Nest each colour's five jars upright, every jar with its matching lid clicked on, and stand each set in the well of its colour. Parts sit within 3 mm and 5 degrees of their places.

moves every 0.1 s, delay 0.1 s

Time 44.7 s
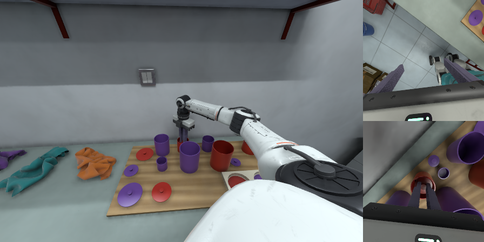C531 R506628397500600500570500428016e559560345 L402547219500600500568500573128e398513153 E453531

hold
hold
hold
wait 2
R500495500
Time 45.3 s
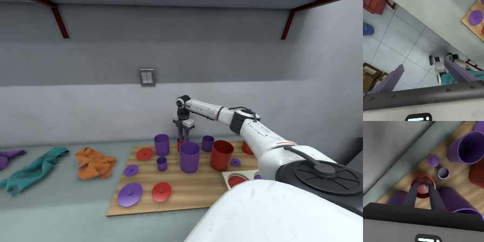C531 R506628397500600500570500428032e559560345 L402547219500600500568500573128e398513153 E453531

R500488500
R500477501
R501467500
R507463498
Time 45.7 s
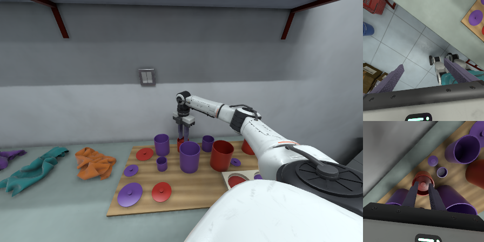C531 R506620397500600500570500428032e559558345 L402546219500600500568500573128e398513152 E453531

R516465496
R528474494500501500500
R538484492
R546491491
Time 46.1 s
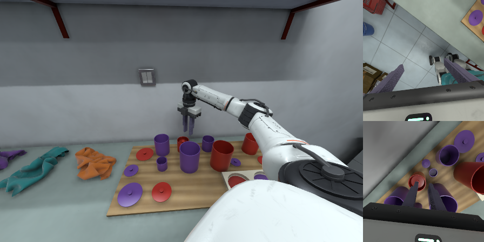C531 R515607395500600501569501428032e566553344 L402547219500600500568500573128e398513153 E453531

R550495490
R551496489
R551496489
R551496489
